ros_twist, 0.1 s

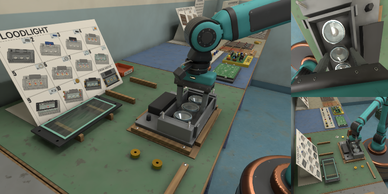R 408 428 64, 0 0 -100, 95 31 0, 67. Camera 86 911 388, 66 -59 -47, -65 -76 4

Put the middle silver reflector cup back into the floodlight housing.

twist: {linear: {x: -0.004, y: -0.001, z: 0.012}, angular: {x: 0.00, y: 0.00, z: 0.00}}
gripper: {position: 0.066}
